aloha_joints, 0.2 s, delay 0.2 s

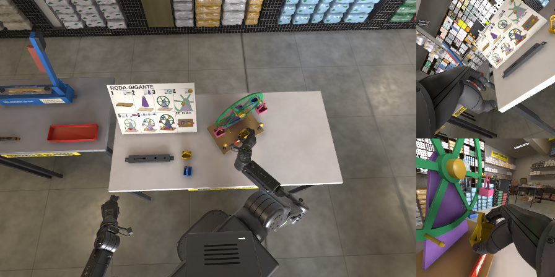R joints -29 29 8 107 -41 -60 134, 362 -515 102, 65 -30 -70, -12 -95 29, 46, tips 13 9 105, 20 68 105, 6 68 105, -8 36 47, -18 35 43. L joints 38 62 -72 115 4 -30 56, 497 178 161, 36 -9 -93, -78 51 -36, 28, tips 13 -19 104, 20 -59 105, 5 -60 105, -8 -34 55, -18 -32 50. Torso joints 813. Base. Camera 158 -58 1228, 26 -25 -93, -67 -74 1
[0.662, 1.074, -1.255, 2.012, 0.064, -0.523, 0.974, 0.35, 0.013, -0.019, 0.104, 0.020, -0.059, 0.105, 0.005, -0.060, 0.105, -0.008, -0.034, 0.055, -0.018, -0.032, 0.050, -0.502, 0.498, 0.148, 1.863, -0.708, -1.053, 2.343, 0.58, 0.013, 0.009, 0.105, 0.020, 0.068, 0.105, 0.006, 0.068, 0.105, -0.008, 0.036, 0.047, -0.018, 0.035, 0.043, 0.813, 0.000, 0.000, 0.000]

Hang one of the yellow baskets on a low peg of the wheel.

[0.661, 1.075, -1.254, 2.013, 0.063, -0.523, 0.975, 0.34, 0.013, -0.019, 0.104, 0.020, -0.059, 0.105, 0.005, -0.060, 0.105, -0.008, -0.034, 0.055, -0.018, -0.032, 0.049, -0.361, 0.411, 0.033, 1.725, -0.868, -1.033, 2.393, 0.39, 0.013, 0.022, 0.104, 0.019, 0.061, 0.105, 0.005, 0.062, 0.104, -0.009, 0.036, 0.047, -0.018, 0.035, 0.042, 0.813, 0.000, 0.000, 0.000]
